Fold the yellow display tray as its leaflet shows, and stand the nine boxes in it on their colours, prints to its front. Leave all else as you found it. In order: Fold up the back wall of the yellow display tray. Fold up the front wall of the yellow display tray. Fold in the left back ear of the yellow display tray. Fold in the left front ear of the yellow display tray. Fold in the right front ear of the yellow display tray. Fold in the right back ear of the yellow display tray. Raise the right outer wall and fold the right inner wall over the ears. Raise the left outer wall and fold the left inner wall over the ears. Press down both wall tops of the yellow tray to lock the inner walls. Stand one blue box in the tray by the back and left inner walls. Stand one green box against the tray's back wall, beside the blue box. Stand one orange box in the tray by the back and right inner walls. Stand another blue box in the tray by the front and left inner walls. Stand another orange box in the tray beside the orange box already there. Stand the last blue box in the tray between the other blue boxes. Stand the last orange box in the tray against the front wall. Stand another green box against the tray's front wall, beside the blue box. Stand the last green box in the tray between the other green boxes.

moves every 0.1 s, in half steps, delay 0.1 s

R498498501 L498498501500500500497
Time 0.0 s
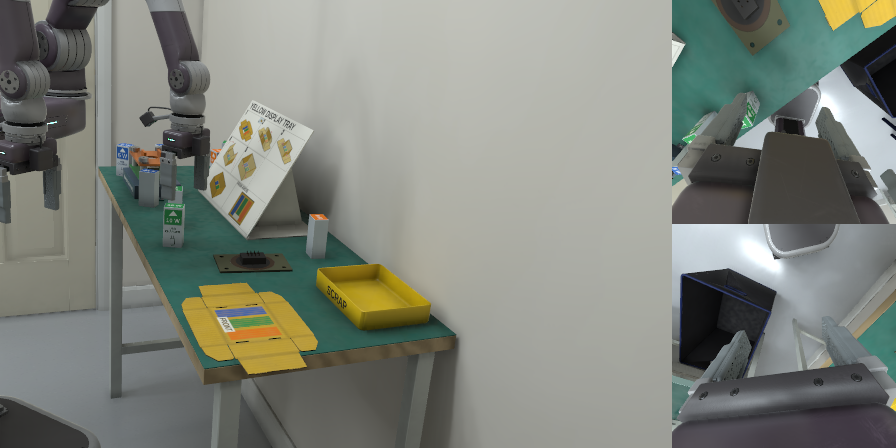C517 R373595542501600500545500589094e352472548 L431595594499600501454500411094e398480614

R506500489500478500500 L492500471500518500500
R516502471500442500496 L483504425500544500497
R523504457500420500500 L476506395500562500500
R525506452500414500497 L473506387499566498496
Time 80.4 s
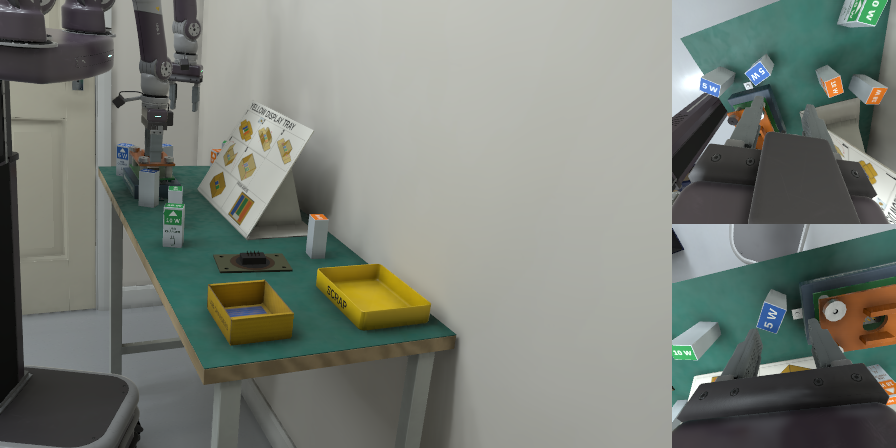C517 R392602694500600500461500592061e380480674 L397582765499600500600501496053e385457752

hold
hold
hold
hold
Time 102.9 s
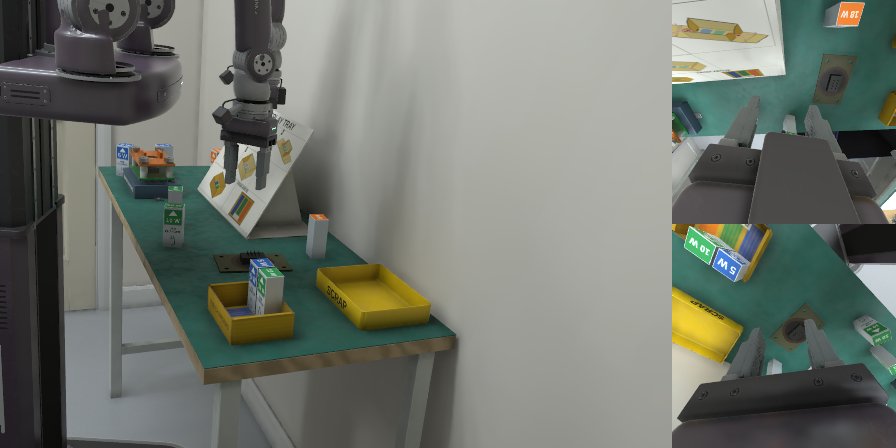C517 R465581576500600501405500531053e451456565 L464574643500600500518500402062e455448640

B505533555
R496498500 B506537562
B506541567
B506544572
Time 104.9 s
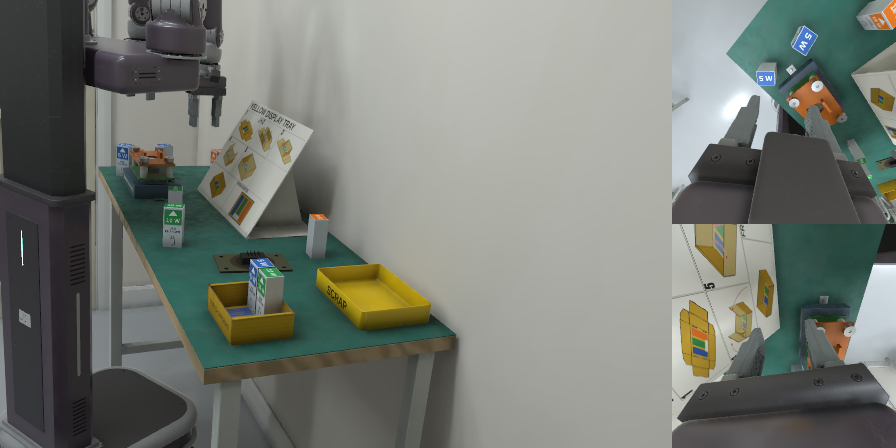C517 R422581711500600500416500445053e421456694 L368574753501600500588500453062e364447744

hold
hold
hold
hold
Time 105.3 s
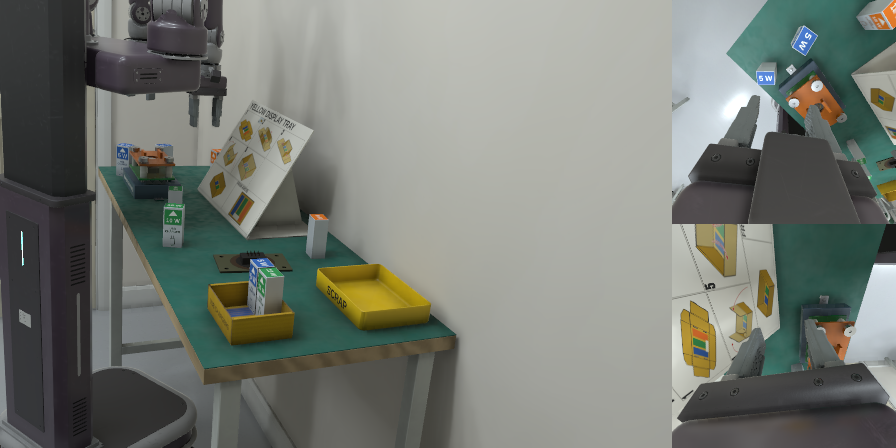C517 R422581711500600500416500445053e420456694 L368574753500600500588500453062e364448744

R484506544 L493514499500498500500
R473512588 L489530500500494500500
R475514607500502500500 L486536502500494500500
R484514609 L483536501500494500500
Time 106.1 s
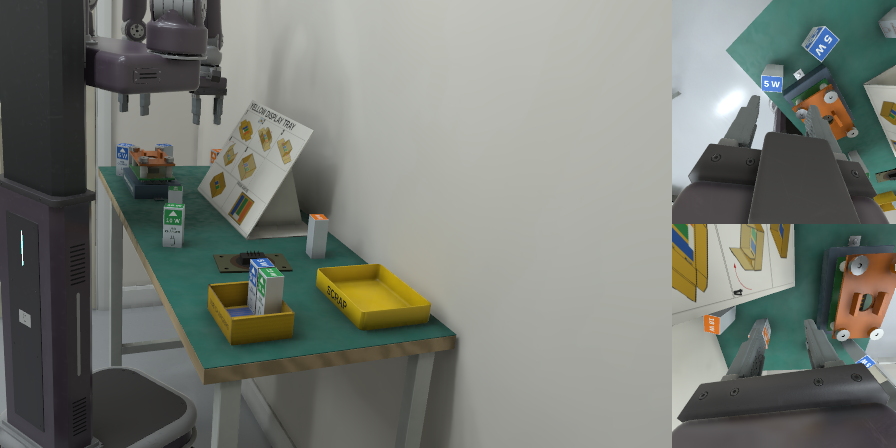C517 R418586744501600497416499446053e417470708 L364586754500600500591499460062e360459746

R538528584496502495500 L487534499501494502500
R536542563496500495500 L487534499500494500500
R523560534496500495500 L487534501500494500500
R510568509496500495500 L487534501500494500500
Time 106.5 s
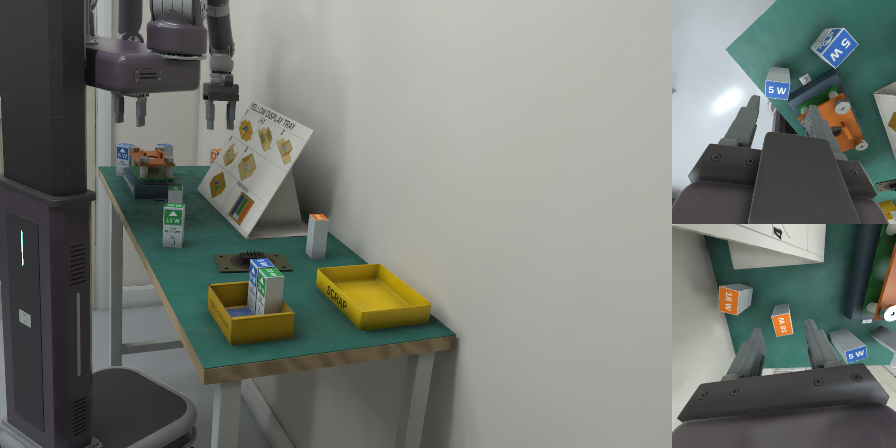C517 R426594764505599491415499447053e420488717 L360595754500600500593500464062e357468745

R503546497 L487534499500494500500
L486530497502494499500
L490516498503496501500
hold
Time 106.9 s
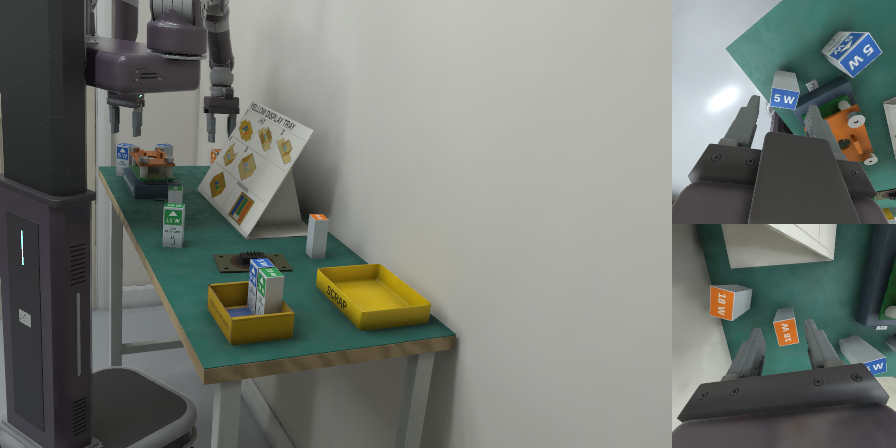C517 R426602764506599489415500447053e420499719 L357603755500600500595499468062e355475746

L501498497
L502500499500500500500
hold
hold
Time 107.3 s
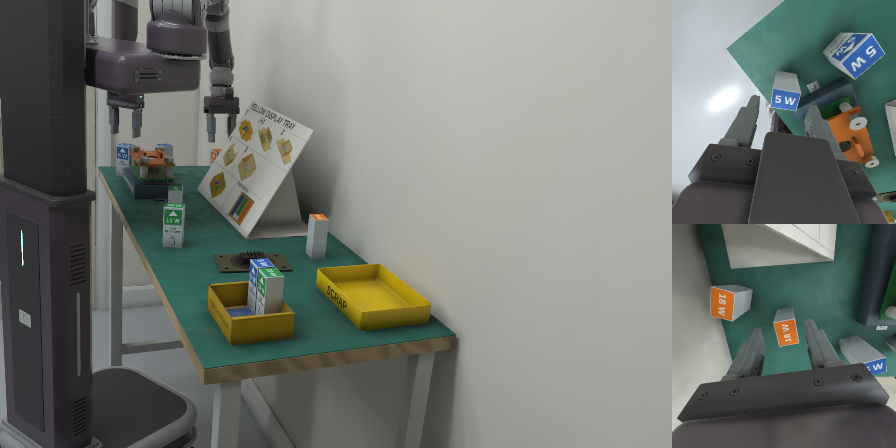C517 R427602764506599490415500447053e420498719 L357603755500600500595500469062e354476746

R492514508500498500497 L502512495500500500497
R487534515500496500500 L504530494
R491552508502496499497 L505548496500500500497
R496556502502498499500 L503556497
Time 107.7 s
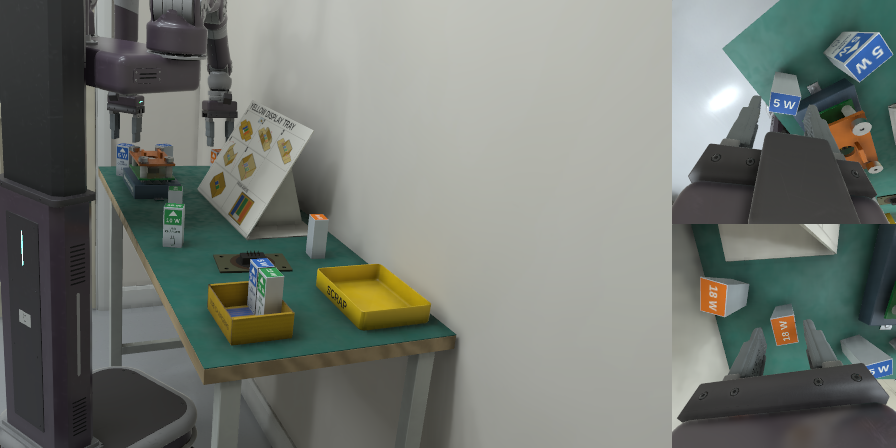C517 R425607767507599489416500445047e419504719 L358608755500600500595500469056e355480746

R501540497502500499497 L501538497502500499497
R501516497 L499514498
L498502496500500500497
L500498496
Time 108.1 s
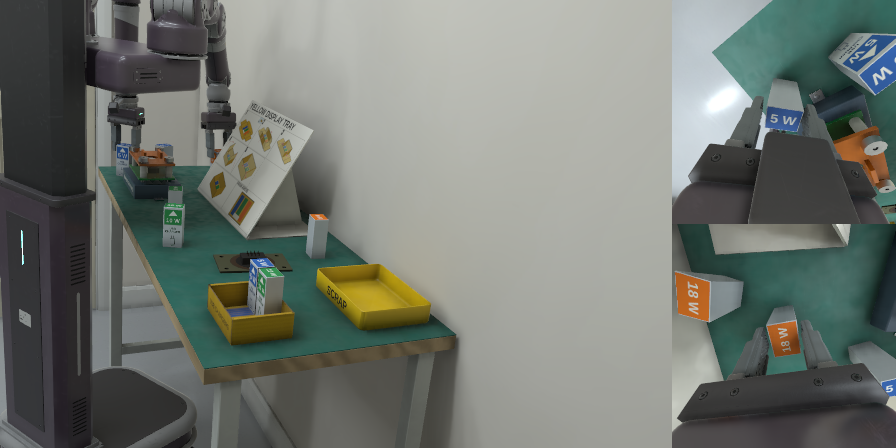C517 R425614767507599490416500445044e419513719 L358615755500600500595500469050e355488745

hold
R501500497500500500497 L502498499502500499497
hold
R500498496500500500497 L498498496500500500497
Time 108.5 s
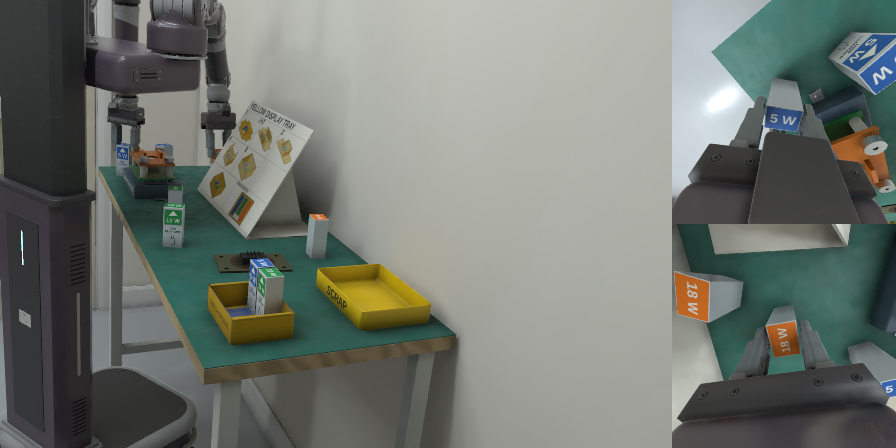C517 R425614767507599490416500445041e419513719 L358615755500600500595500469047e355488746

hold
R499498498500500500497 L501498497500500500497
hold
R501498497500500500497 L501498497501500502497
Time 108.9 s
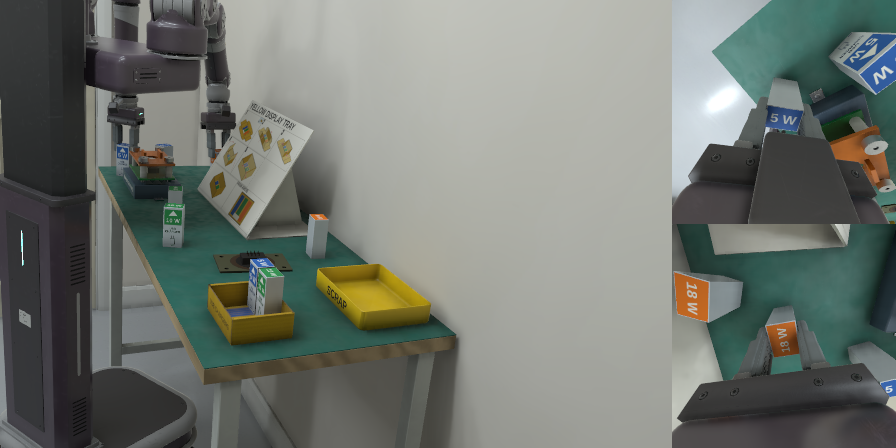C517 R425614767507599490416500445035e418513719 L358615755500600500595500469042e355488746

hold
R500498496500500500497 L500498496500500500497
hold
R501498497500500500497 L499498498500500500497
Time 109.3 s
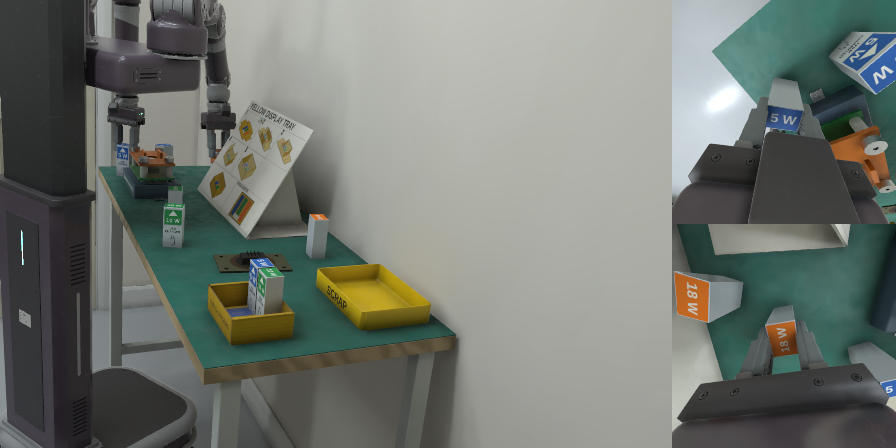C517 R425614767507599490416500445032e419513719 L358615754500600500595500469041e355488745

hold
hold
hold
R490452487502480504497
R478410475503458507500
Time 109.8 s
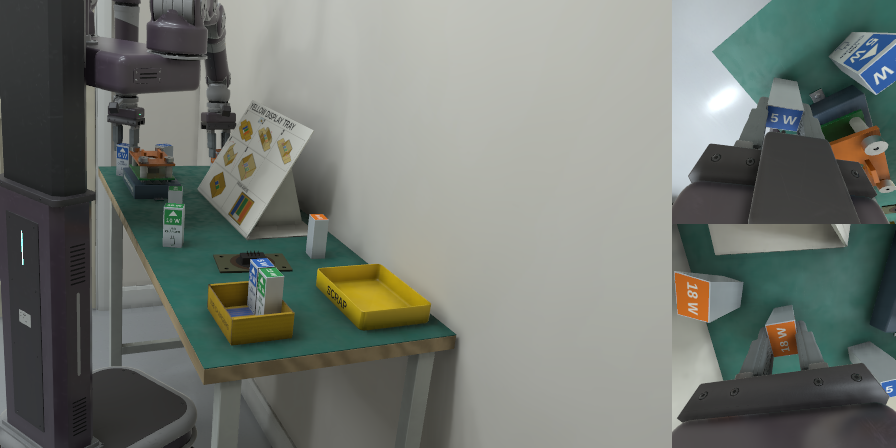C517 R425614767507599490416500445032e419513719 L358615755500600500595500469041e355488746

R464402463502436510500
R457416451500418511500 L500490496502498499500
R453424446500410509500 L508450494500488500500
R453428442500410509500 L518408492500474500500
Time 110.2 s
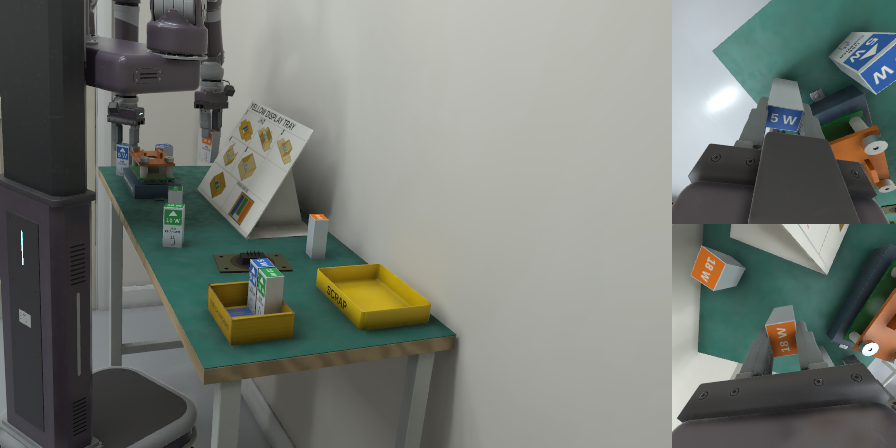C517 R418596760505600494449498414032e415488716 L358615754500600500595500469041e355488745

R458436429501414508500 L531390486500454500500
R470446411501424508500 L542390482500438500500
R502454399502452506500 L547394477499430498500
R536458393504480505500 L551398476499428498500
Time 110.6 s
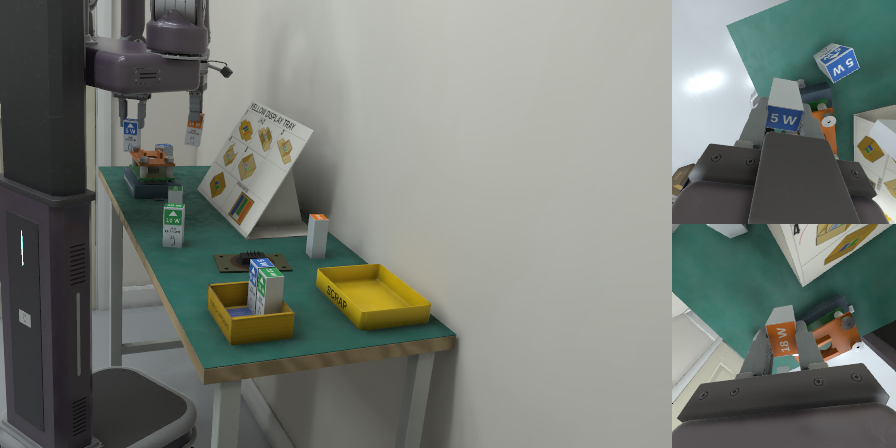C517 R409583745502600498509498400032e411468707 L364593752500600501600500500041e360466742

R553460392 L559410466497430499500
R557460390 L567424458497434499500
R557460390 L554446464499458498500
R554462394 L535466476500484500500
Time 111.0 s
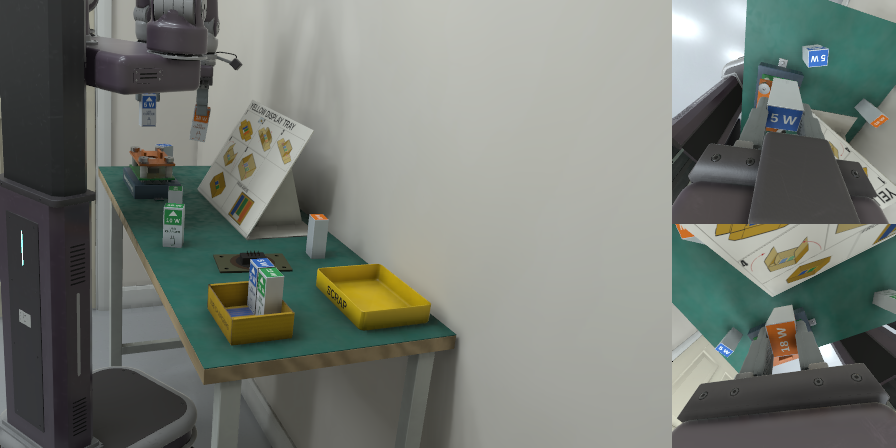C517 R419575722500600501518501402032e418453694 L376573746500600500587500550041e368447735

R544470411 L517482488
R532478434
R517488464
L497500499499500498500
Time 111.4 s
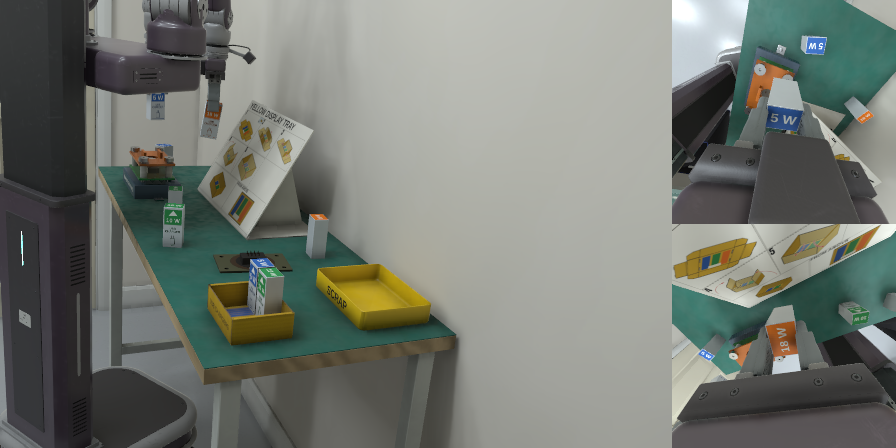C517 R428568703500600501518501402032e424445682 L381569743499600501583500556041e369444730

hold
L499498498
hold
B499496495
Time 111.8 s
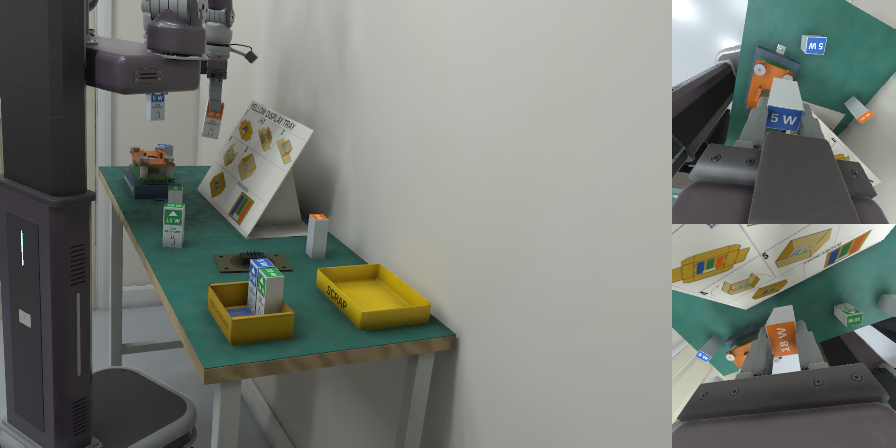C517 R429568702500600500518500402032e424444681 L381569744500600500583500556041e369444730

B497490485
B494484475
B491477465
B489471456
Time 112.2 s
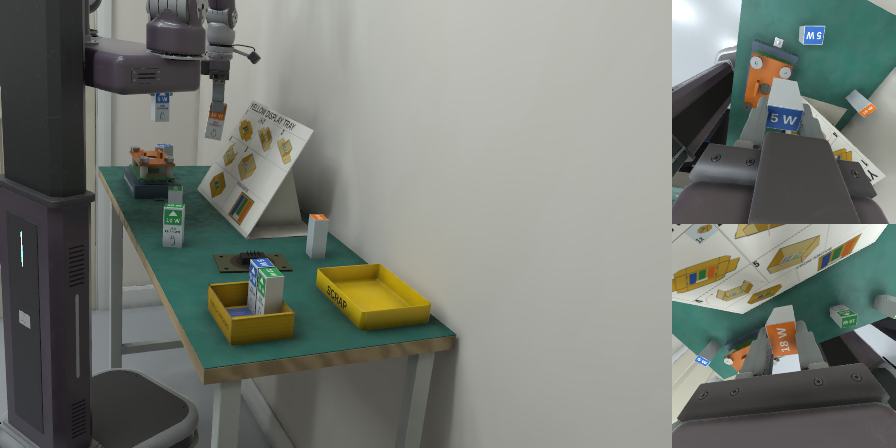C517 R433568697501600500514500401032e428444675 L386569740501600500585500553041e374444726

B487465447
B485461439
B483457433
B481454428
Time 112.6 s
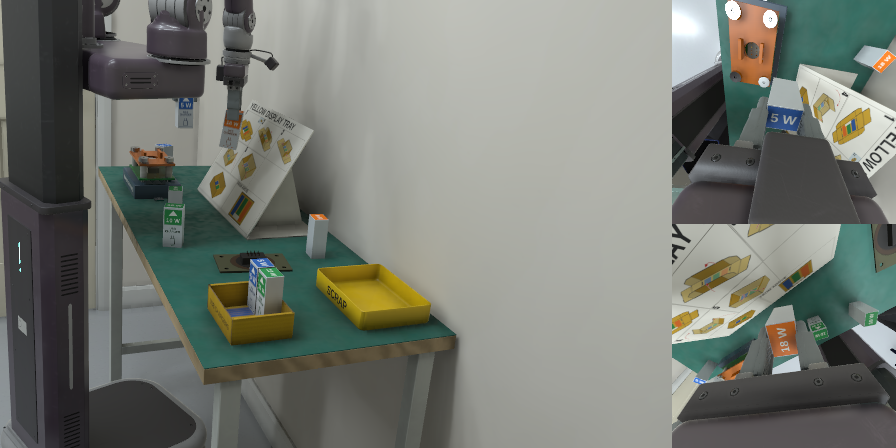C517 R447568672500600500498500400032e438444652 L408569722500600500592500539041e393444711

B480451425
B479450422
B479449421
B479450422
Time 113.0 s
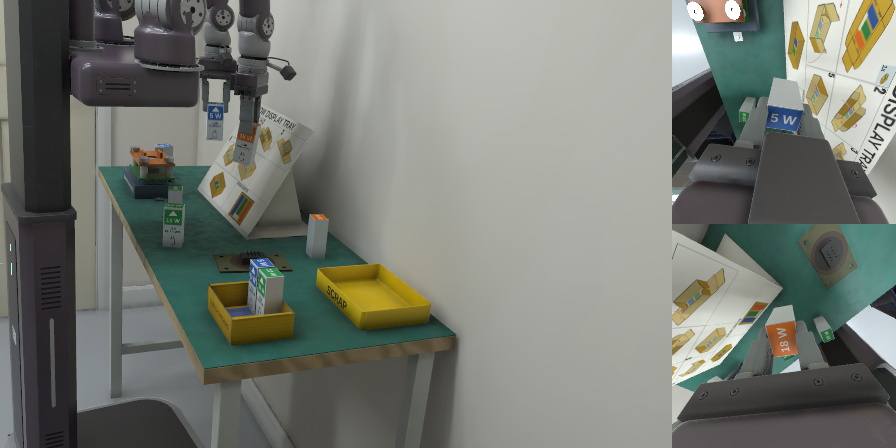C517 R459568634500600500476500403032e446444617 L433569692500600500599500517041e416444684

B480451424
B481453426
B482455430
B483459437
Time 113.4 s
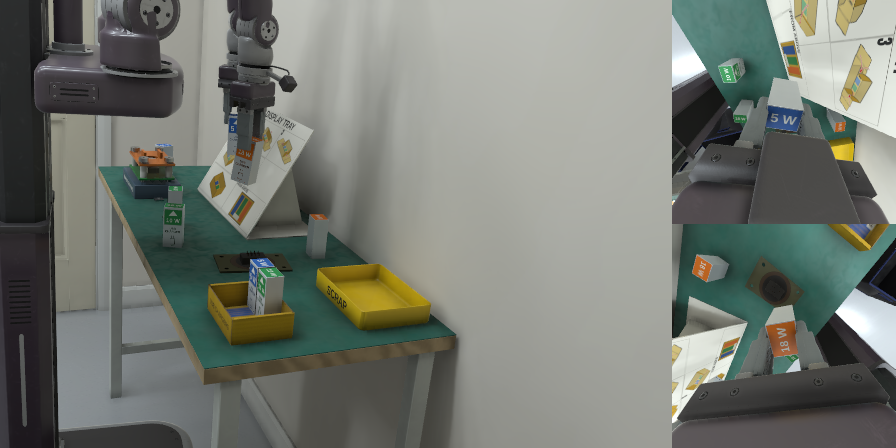C517 R463568593500600500454500411032e446444580 L450569655500600500600500493041e432444652

B486464445
B488469452
B491475461
B493482471
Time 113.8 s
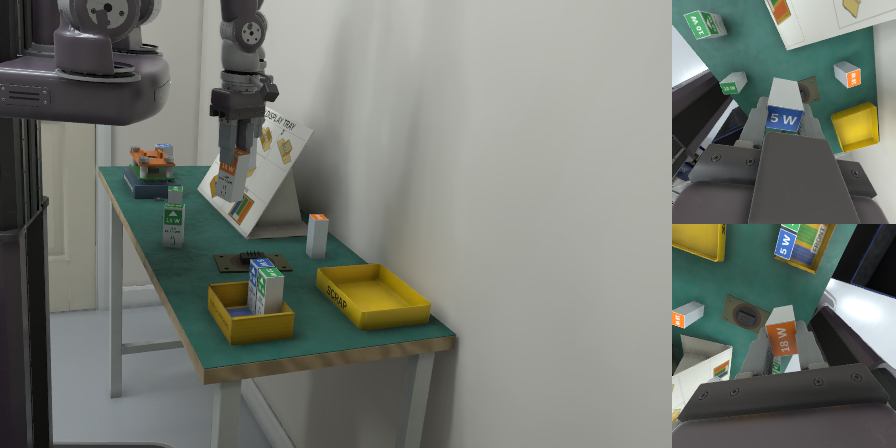C517 R459568562500600500439501421032e440444552 L457569626500600500597500476041e439444626

B496488481
B498494491
hold
hold
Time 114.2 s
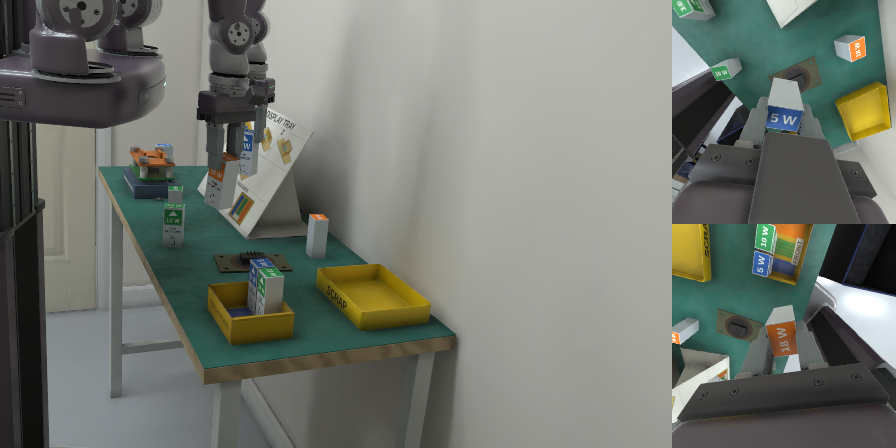C517 R456568552501600500434500425032e437444543 L459569615500600500595500470041e441444617

hold
hold
hold
R528518464497516497500
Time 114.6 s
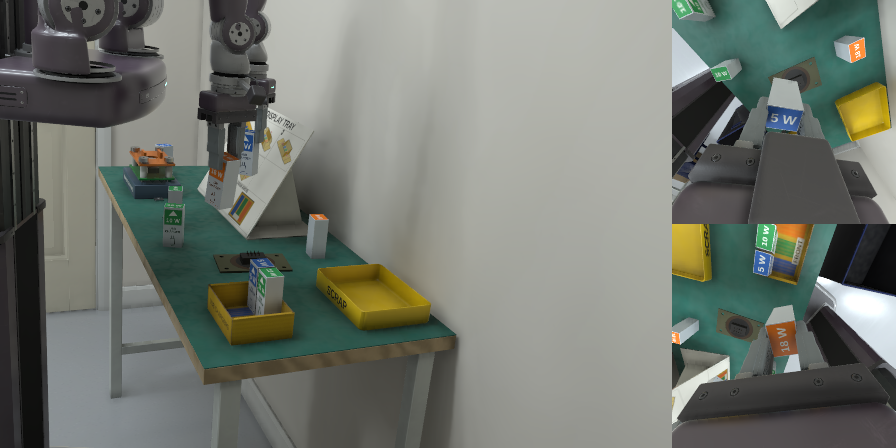C517 R457568553500600500434500425032e437444543 L459569616500600500595500470041e441444617

R557540431492532497500
R569548418491538495500
R573546416491538493500
R573546416490540491500
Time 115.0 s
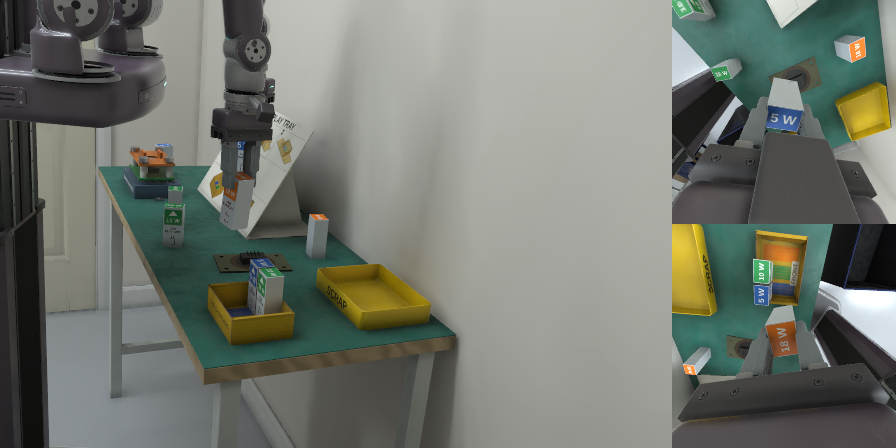C517 R466575541502600496421499438032e446451538 L459569616500600500595500470041e441444617

R566542421490536491500
R549534442492524492500
R531524465
R513512485
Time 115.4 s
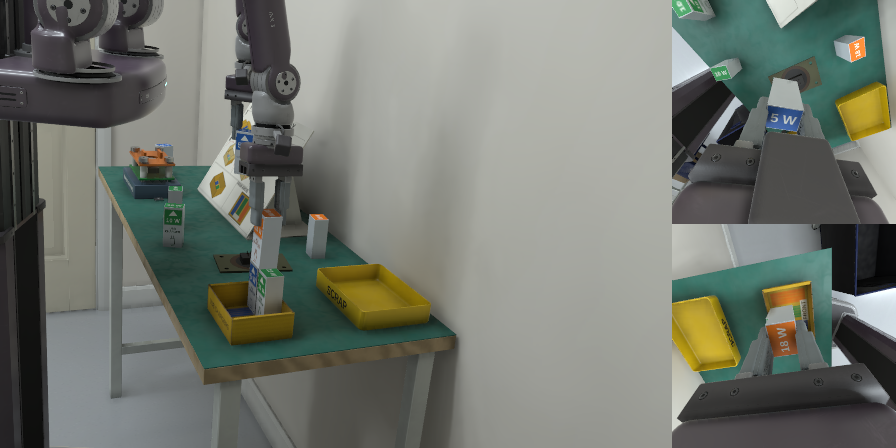C517 R480585525504599490409499459032e454462529 L459569616500600500595500470041e441444617

R505502496499500498500
hold
hold
hold
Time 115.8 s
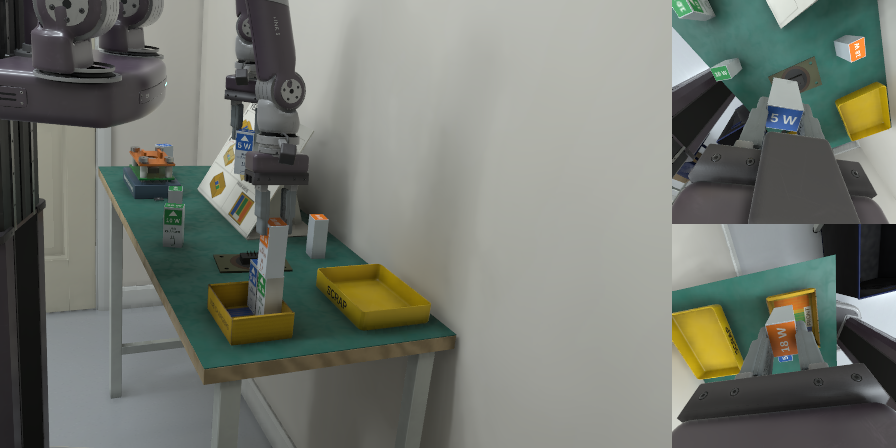C517 R482587523505599489408500460032e455464528 L459569616500600500595500470041e441444617

hold
L498498501
R499498503
hold
hold
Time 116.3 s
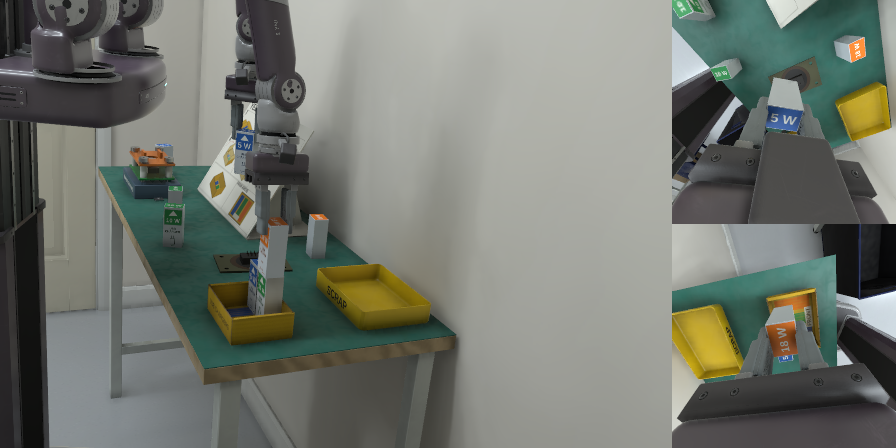C517 R482586523505599489408500460032e455464528 L459569616500600500595500470041e441444617

R497500499
hold
R503500501
R510504502497498499500
R512512502
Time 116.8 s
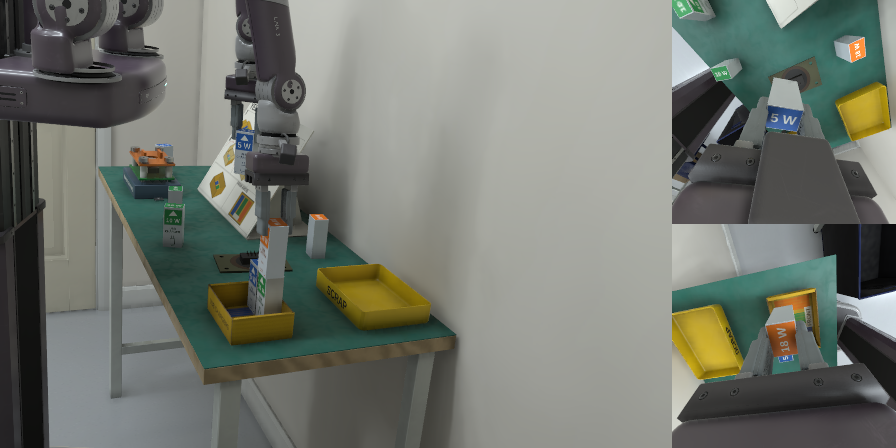C517 R483587523505599489408500460032e455465528 L459569616500600500595500470041e441444617

R505522502
R500538500
R498556501
R498566501
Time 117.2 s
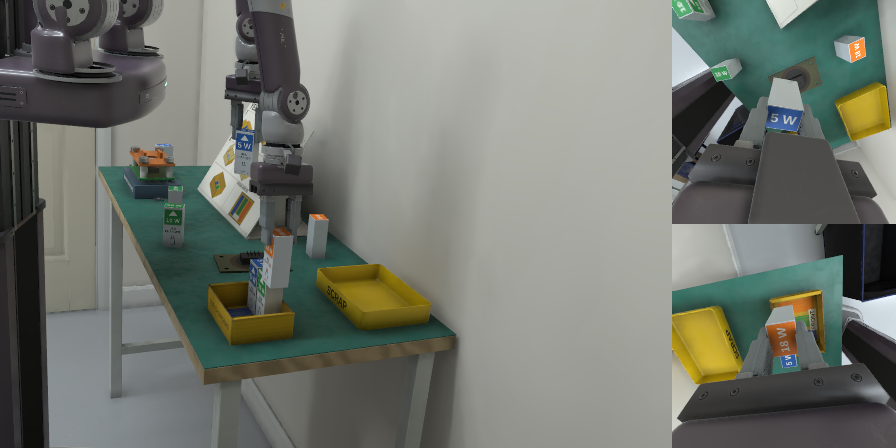C517 R485592524505599488409500459032e458470529 L459569616500600500595500470041e441444617

R500566500
R500562500 L498500501
R503558501
R503544501
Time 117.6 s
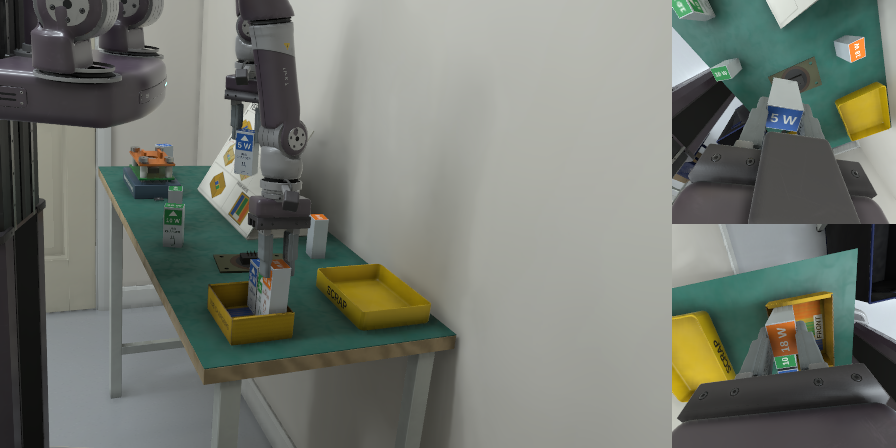C517 R485607524505599488409499459032e461484529 L459569616500600500595500470041e441444617

R500524500
R500508500
hold
hold
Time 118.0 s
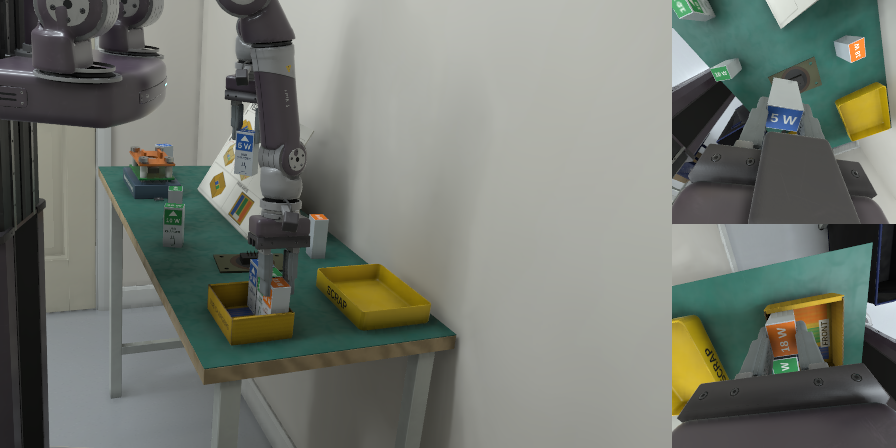C517 R486614524505599488409500459032e462491529 L459569616500600500595500470041e441444617

hold
R498500501500498500515
hold
hold
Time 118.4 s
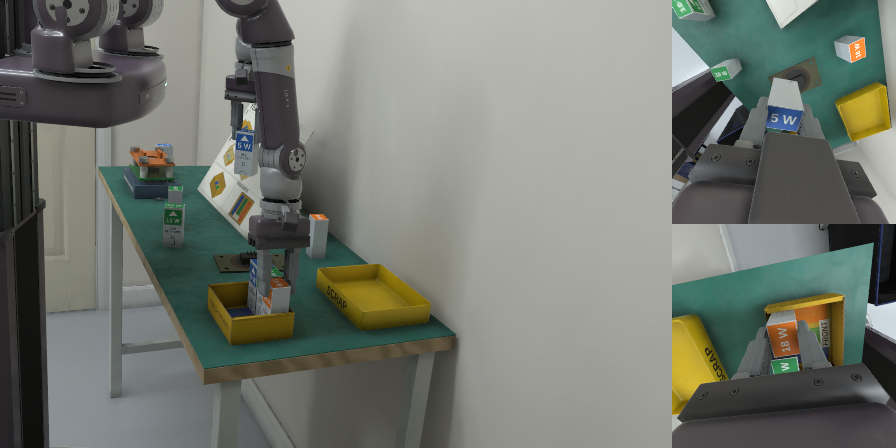C517 R486614524505599488409500459037e462491529 L459569616500600500595500470041e441444617

hold
L499504472500508500500
L501518423500524500500
R499478498 L502526388500534500500
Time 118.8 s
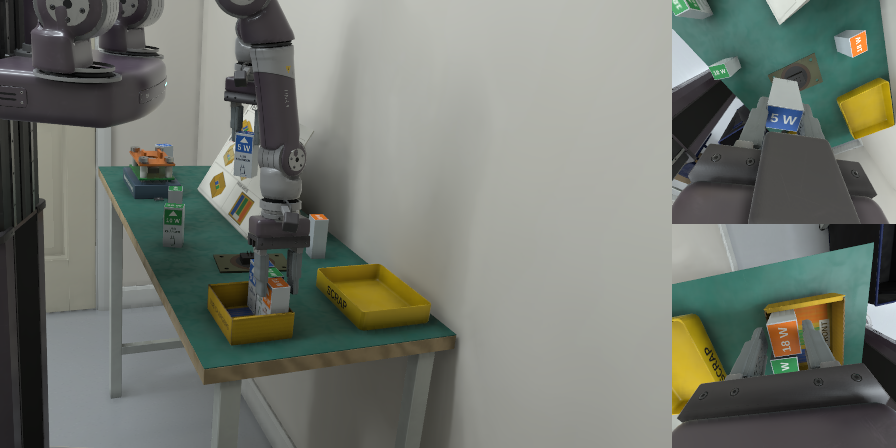C517 R486614524505599488409500458047e462491529 L459570612500600500594500466041e441444615

R499446498 L502530375500536500500
R480436480504504500500 L501530373500536500500
R446452451511512504500 L500528376497538499500
R421474429516518506500 L500528376497538499500
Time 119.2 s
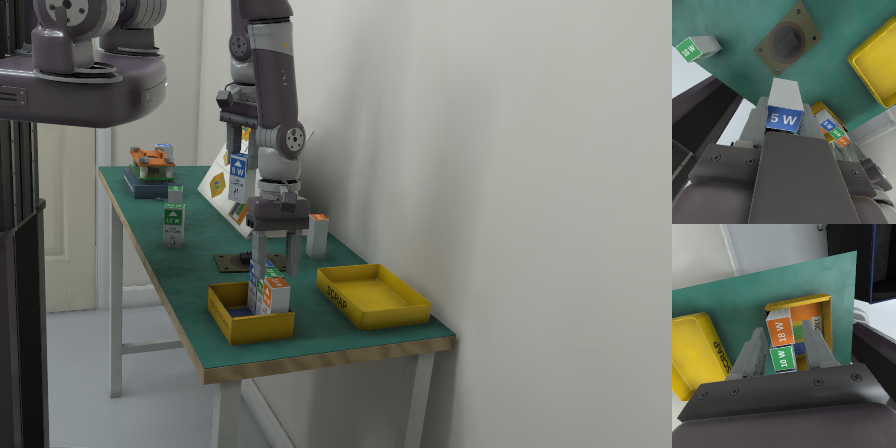C517 R483604521505599490408501460047e460482528 L460577586500600502581501442041e444451596

R413486420516520506500 L501528373497538499500
R411492415513520505500 L502532375497536499500
R411494415506520504500 L502536379498536501500
R410494413501520502500 L503548385496538502500
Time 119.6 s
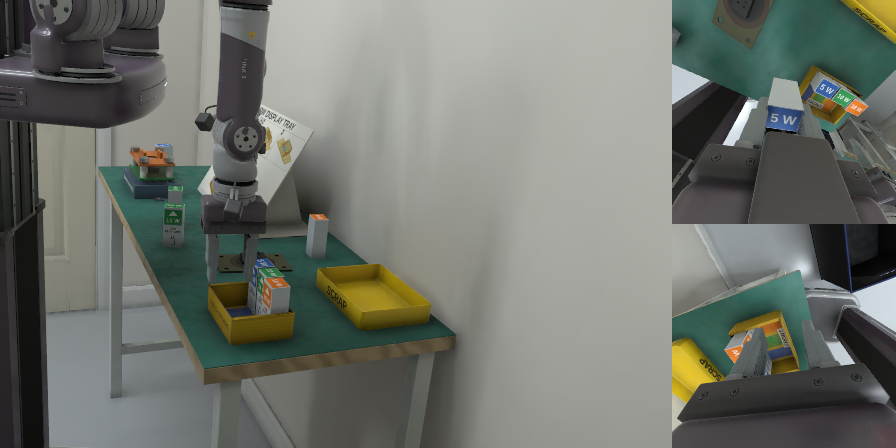C517 R465601503501600501403501474047e457475508 L461584559500600502562501422041e442460578

R411492415498518501500 L500564395496538500500
R411492415498518501500 L499562418497530499500
R412492414499520503500 L500546445497516499500
R420492421499518503500 L502526469
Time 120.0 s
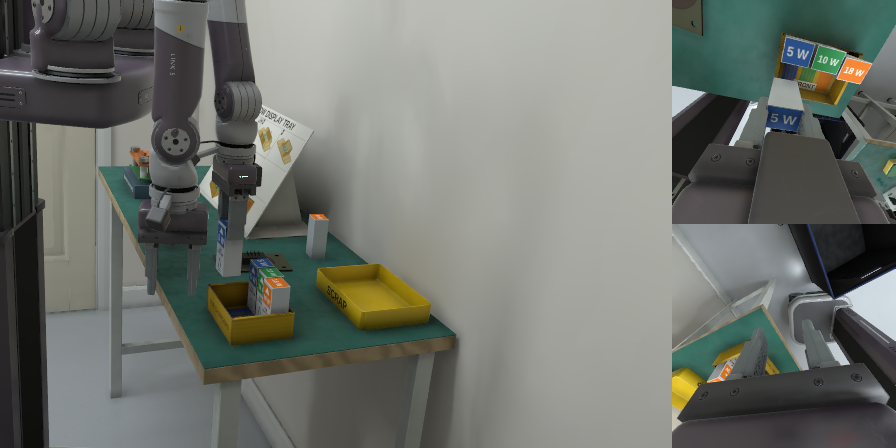C517 R446600483501600501401501488047e441474491 L461597539500600502542502409041e441476564

R436494438498512501500
R459496461 L498500501
R480496485
hold
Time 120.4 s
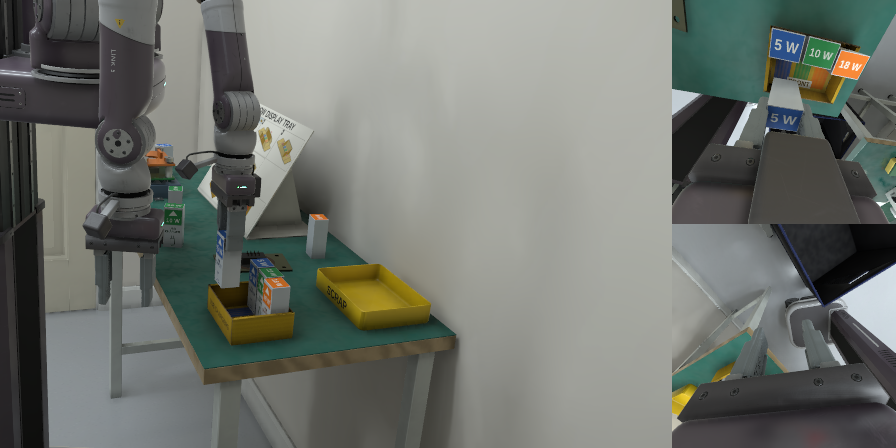C517 R434600472501600501400501495047e429473479 L461599536500600501541500409041e441480562

hold
hold
hold
L495502504499502498500
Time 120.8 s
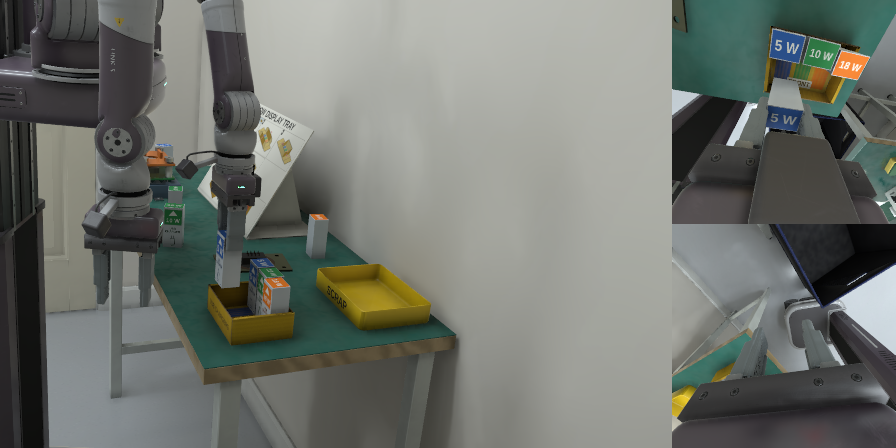C517 R434599472500600500400500495047e429473479 L461599536500600500541500409041e441480562

L493506509501504497500
L495514509501502497500
L497526503
L496536502
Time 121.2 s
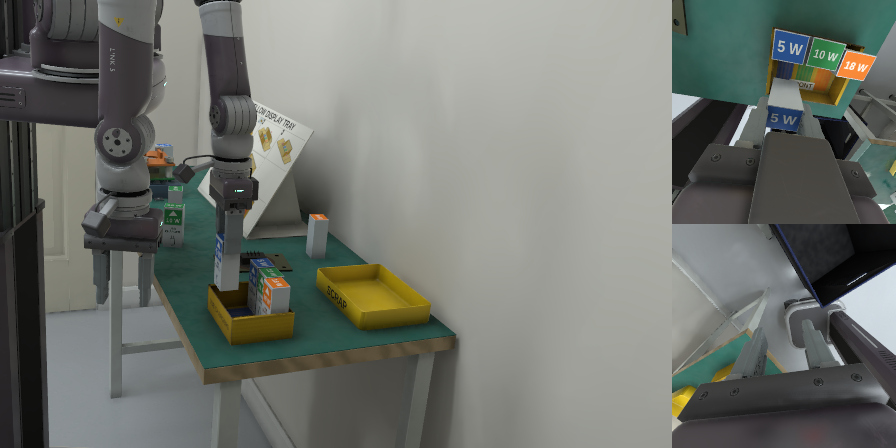C517 R434599472500600500400500495047e429473479 L461602537501600501540500408041e441481562

L494542502
L493544503
L492540506
L495528504
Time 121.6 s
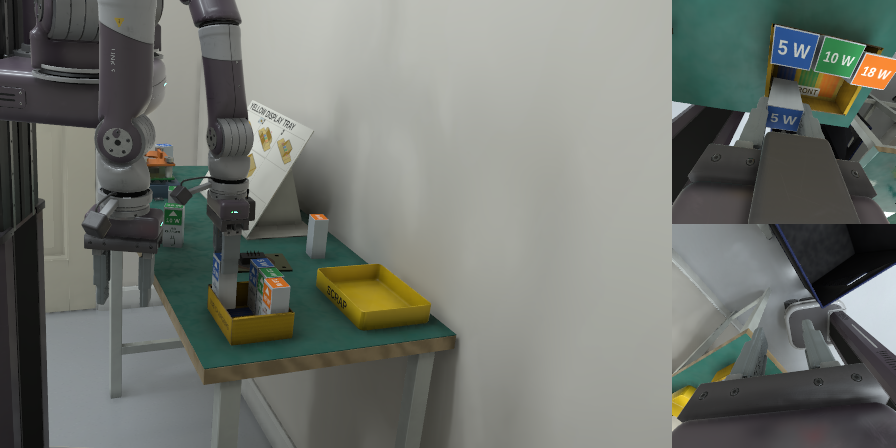C517 R434599472500600500400500495047e429473479 L460612537501600501540500408041e442489560

L496514502
L498504501
hold
hold
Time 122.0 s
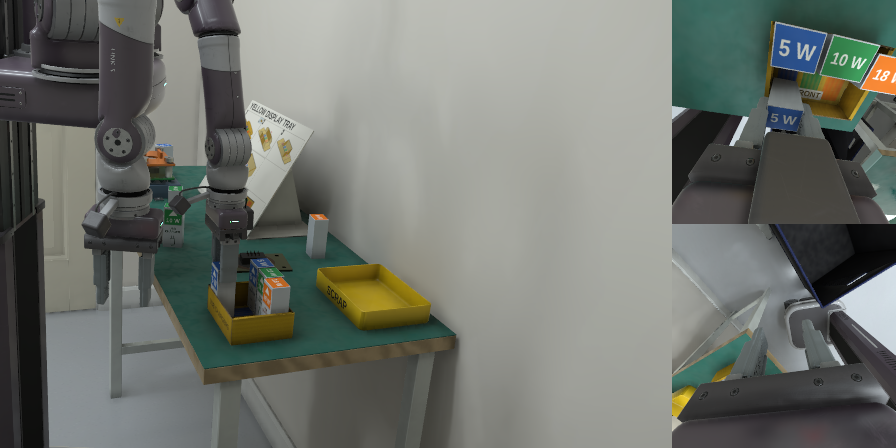C517 R434599472500600500400500495047e429473479 L459615537502600501540500408041e442493560

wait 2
L497498503
R499498503
L499498503
hold
L499498503
hold
L499498503500500500515
